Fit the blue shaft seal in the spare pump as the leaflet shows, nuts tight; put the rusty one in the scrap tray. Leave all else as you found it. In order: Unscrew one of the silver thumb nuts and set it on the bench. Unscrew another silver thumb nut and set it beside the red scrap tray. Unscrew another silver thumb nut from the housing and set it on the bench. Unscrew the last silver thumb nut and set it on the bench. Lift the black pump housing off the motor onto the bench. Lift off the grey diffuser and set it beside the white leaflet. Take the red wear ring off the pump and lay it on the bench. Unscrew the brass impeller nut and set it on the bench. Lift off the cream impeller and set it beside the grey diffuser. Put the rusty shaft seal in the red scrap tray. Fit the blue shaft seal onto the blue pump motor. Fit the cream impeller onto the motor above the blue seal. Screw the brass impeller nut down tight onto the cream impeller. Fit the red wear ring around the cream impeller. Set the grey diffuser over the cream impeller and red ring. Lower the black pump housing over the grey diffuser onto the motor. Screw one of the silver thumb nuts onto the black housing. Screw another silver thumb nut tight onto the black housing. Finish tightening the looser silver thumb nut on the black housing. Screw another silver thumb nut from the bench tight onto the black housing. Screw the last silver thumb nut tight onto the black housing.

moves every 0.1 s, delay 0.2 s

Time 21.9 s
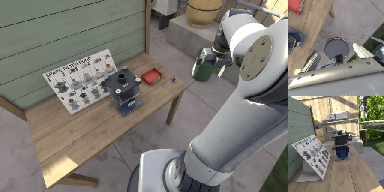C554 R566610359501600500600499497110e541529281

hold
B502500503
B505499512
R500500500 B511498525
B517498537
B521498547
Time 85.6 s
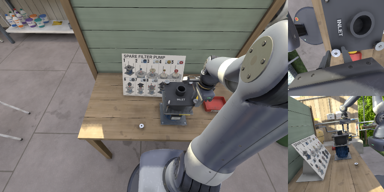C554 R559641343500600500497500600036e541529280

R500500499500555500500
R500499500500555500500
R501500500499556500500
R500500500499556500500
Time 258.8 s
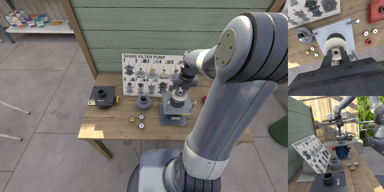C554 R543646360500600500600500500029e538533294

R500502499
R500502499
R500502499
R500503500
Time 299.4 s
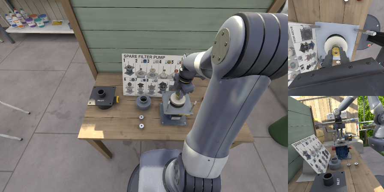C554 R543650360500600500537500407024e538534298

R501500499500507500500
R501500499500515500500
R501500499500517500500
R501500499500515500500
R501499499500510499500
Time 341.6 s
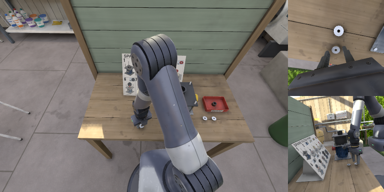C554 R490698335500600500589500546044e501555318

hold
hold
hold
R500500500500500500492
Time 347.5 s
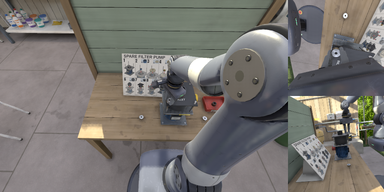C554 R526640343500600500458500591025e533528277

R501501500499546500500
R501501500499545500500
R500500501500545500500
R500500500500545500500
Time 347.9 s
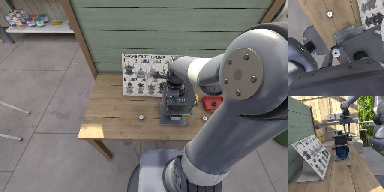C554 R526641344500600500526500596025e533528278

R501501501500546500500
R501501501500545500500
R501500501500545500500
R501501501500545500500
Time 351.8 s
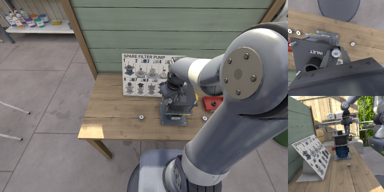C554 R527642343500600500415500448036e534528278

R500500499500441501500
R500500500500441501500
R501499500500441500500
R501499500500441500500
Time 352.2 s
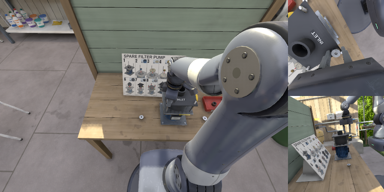C554 R526642343500600500481500402036e533528279

R500500499500442501500
R500500499500441501500
R501499500500441501500
R501499500500441501500
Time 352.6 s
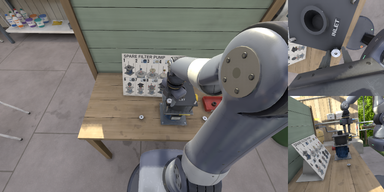C554 R526642343500600500565500424036e533528279

R501500500500441500500
R500500500500442500500
R500500500500441501500
R500499500500442501500
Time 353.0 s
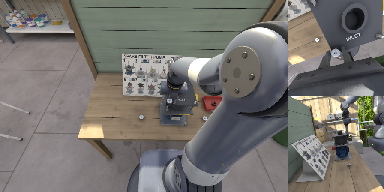C554 R527642343500600500600500502036e533528279

R501499499500442501500
R501500499500442501500
R501500500500441501500
R500500500500441500500
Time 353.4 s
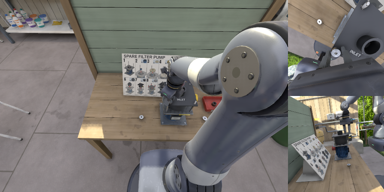C554 R526641343500600499561501579036e533528279

R500499500500442500500
R500499500500441501500
R501500500500441502500
R501500500500442501500
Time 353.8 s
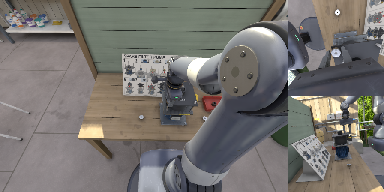C554 R526641343501600499476501597036e533528279

R501499500501445501500
R500499499500456501500
R500500499500473501464
R500500500500495500500
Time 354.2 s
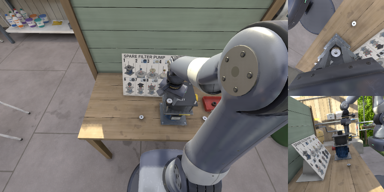C554 R527641344500600499410501543036e533528279

R501500500500516500500
R501500500500537499500
R501500500500552499500
R501500500500558499500
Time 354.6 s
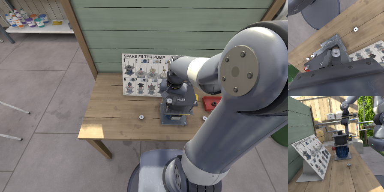C554 R526641343500600499405500533026e533528279

R501500500500559499500
R501500500500558498500
R501500500499559498500
R501500500499559498500
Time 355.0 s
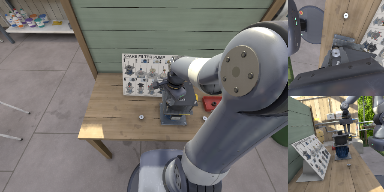C554 R527641344499600499460500592025e534528279

R501500500499560499500
R501500500499560499500
R501500500499558499500
R501500500499558499500
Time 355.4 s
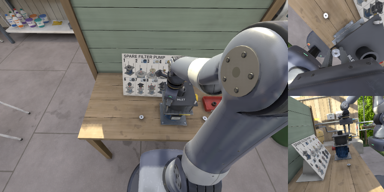C554 R527642343500600499548501588025e534528279

R501500500499558498500
R501500500499559498500
R501500500499560499500
R501500500500559499500
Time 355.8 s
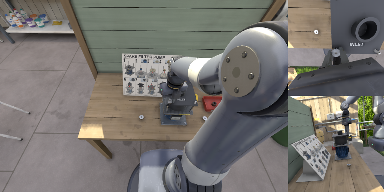C554 R526642343500600499598500519025e533528279

R501500500500558498500
R501500500499559498500
R501500500499559498500
R501500500499559498500
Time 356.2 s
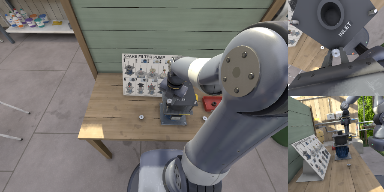C554 R526642343499600500576500435025e534528279

R501500500499559498500
R501500500499558499500
R501500500499559499500
R501500500499559499500
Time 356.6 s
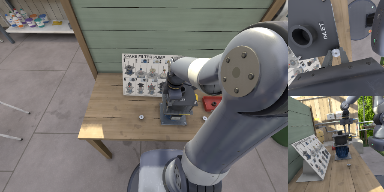C554 R526642343500600500497500400025e533528279

R501500500499556499500
R501500500499544499500
R501500500499528499500
R501500500499514499500
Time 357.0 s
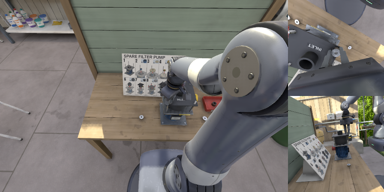C554 R526642344500600500421500439025e533528279

R501500500499505500500
hold
hold
R501500500499490500511
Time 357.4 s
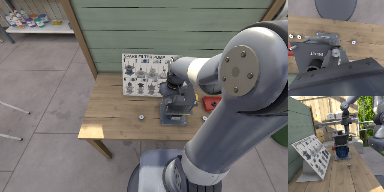C554 R526642344500600500407500462025e533528279

R501500499500477500500
R501500499500461501500
R500499499500448501500
R500499500500442501500
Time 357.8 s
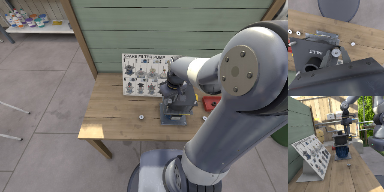C554 R527642343500600499415500448036e533528279

R501499500500441501500
R501500500500441501500
R500500499500441501500
R500500499500442501500
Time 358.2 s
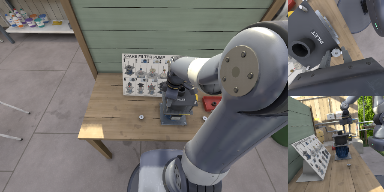C554 R527642344500600499481499402036e533528279

R501499500500441501500
R501499500500441501500
R500500500500442501500
R500500499500441501500
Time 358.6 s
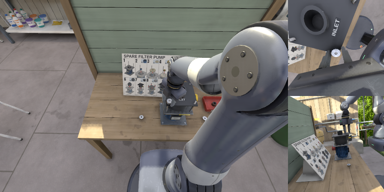C554 R527642344500600499565499424036e533528279

R501500499500441501500
R501499500500442501500
R500499500500442501500
R500500500500442501500
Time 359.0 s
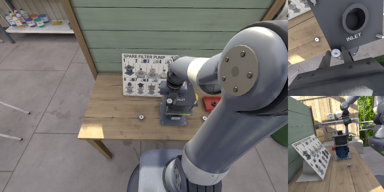C554 R527642343500600499600500503036e533528279

R501500499501442501500
R501500500500441501500
R500499500500442501500
R500499500500441501500
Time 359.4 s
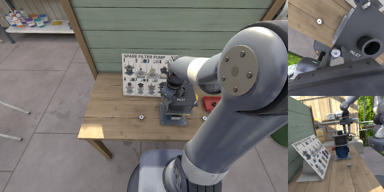C554 R527642343500600499560500580036e533528279

R501499499500441501500
R501500499500441501500
R500500500500441501500
R500500500500442501500
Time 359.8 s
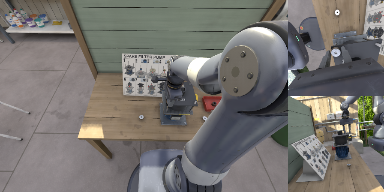C554 R527641343501600499476501597036e533528279

R501499500500444501500
R501499499500456501500
R500500499500473501464
R500500500500496501500
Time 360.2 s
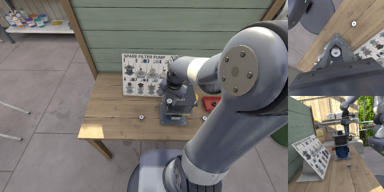C554 R527641344501600499410501543036e533528279

R501500500500517500500
R501500500500537499500
R501500499500551499500
R501500499500557499500
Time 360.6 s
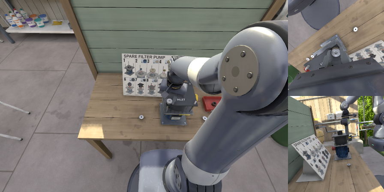C554 R526641344500600499406500533026e533528279

R501500500500559498500
R501500500499559498500
R500500500499559498500
R500500500499559499500
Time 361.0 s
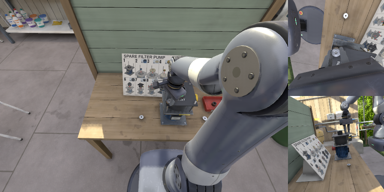C554 R527641344499600500461500592025e534528279

R500500500499559499500
R500500500499558499500
R501500500499558499500
R501500500499559499500
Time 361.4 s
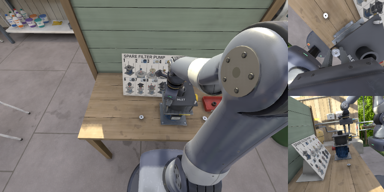C554 R526642343500600500547500588025e533528279

R501500500499559499500
R501500500499559499500
R501500500499559499500
R501500500499558498500
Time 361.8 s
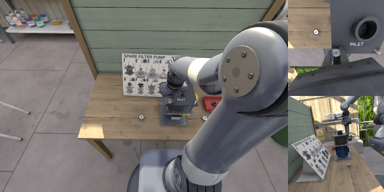C554 R526642343500600499598500518025e534528279

R501500500499558498500
R501500500499559498500
R501500500499559498500
R501500500499558498500
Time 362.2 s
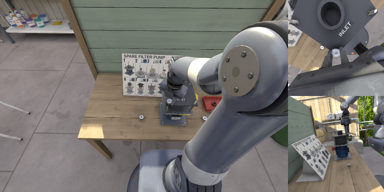C554 R526642343499600499576500435025e533528279

R501500500499558498500
R501500500499559498500
R501500500499559498500
R501500500499559499500
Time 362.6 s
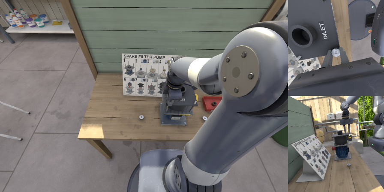C554 R526642343499600500497500400025e534528279

R501500500499557499500
R501500500499544499500
R501500499499529499500
R501500499499515499500
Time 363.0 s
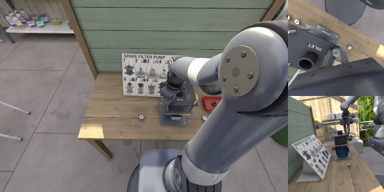C554 R526642344500600500421500439025e533528279

hold
hold
hold
hold
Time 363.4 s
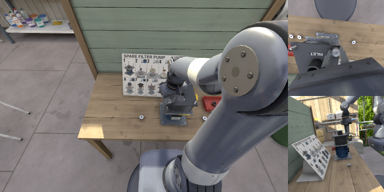C554 R526642344500600499407500462025e533528279

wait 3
R501500499500490500511
R501500499500478500500
R501500500500462500500
R501500500500448501500
R500500500500442501500
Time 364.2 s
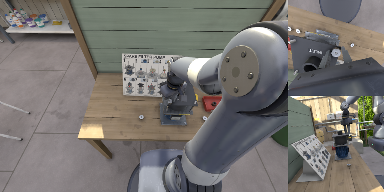C554 R527642343500600499419500442036e533528279

R500499500500441501500
R500499500500442501500
R501500500500442501500
R501500499500442501500
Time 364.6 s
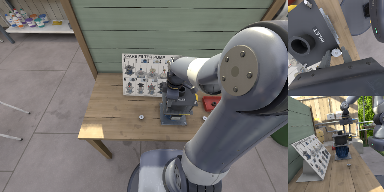C554 R526642344500600499492499400036e533528279

R501499499500441501500
R500499500500441501500
R500500500500442501500
R501500500500442501500
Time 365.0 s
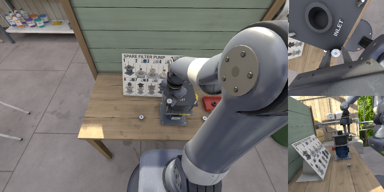C554 R527642343500600499573499432036e533528279

R501500499500442501500
R500499499500441501500
R500499500500442501500
R501500500500442501500
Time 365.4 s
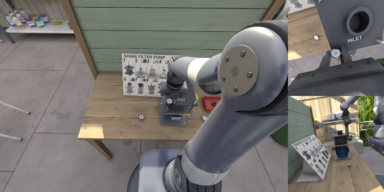C554 R527642343500600499599500514036e533528279

R501500500500441501500
R500499500501441501500
R500499500501441501500
R501500499500441501500
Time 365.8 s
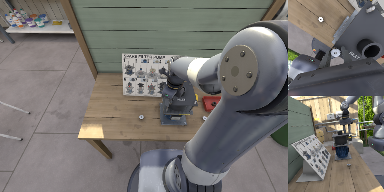C554 R527642344500600499552501586036e533528280

R501500499500442501500
R500500500500442501500
R500499500500441500500
R501499500501441500500
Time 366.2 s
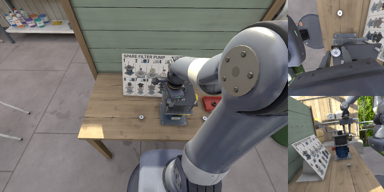C554 R527642343500600499466501594036e533528279

R501500499501444501500
R501500499500457501500
R500500500500473501464
R500500500500495500500
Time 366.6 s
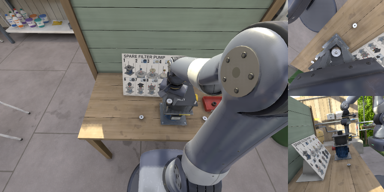C554 R527642343500600500407500536036e533528279

R501499500500517500500
R501499500500537500500
R501499499500552499500
R501499500500559499500
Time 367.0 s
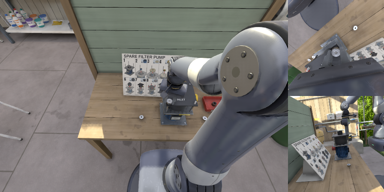C554 R527642344500600500408500540026e534528279

R501499500499559499500
R501499500499559499500
R501499500499559499500
R501499500499559499500
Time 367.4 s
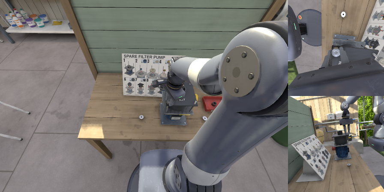C554 R527642344500600500471500596025e534528279

R501499500499558499500
R501499500499559499500
R501499500499559499500
R501499500499559499500
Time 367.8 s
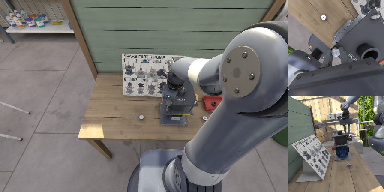C554 R527642343500600500557500582025e534528279

R501499500499558499500
R501499500499559499500
R501500500499558499500
R501500500499558499500
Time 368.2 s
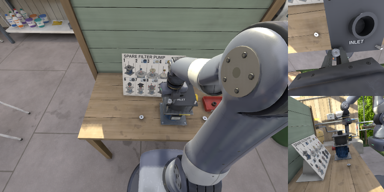C554 R526642343500600500600500507025e534528279

R501500500499559499500
R501500500499558499500
R501500500499559498500
R501500500499559498500
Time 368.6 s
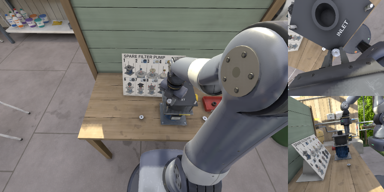C554 R526642343499600500569500427025e534528279

R502500500499559499500
R502500500499559499500
R502500500499558499500
R501500500499559499500
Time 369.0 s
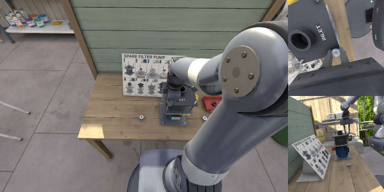C554 R526642344500600500486500401025e534528279

R501500500499556499500
R501500500499545499500
R501499499499530499500
R501499499499514500500
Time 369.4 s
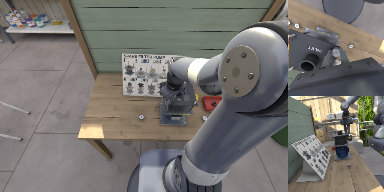C554 R526642344500600500416500445025e533528279

R501499499499504500500
hold
hold
R501499499499494500511
R501499499499486500500
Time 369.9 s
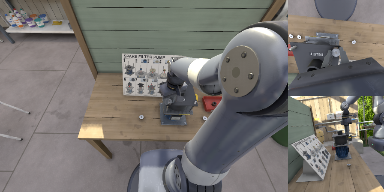C554 R526642343500600500407500462025e533528279

R501500500500469500500
R501500500500451500500
R500500500500445501500
R500499500500443501500
